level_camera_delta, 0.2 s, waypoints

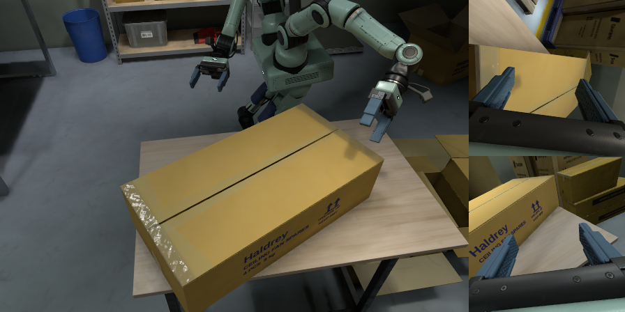R -103 662 1062, -29 22 -93, -95 5 31, 94. L 363 592 724, -48 57 -66, -53 -79 -30, 94. Camera 861, 0 69 73, 100 1 0

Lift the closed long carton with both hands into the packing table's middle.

R500500500 L487530491
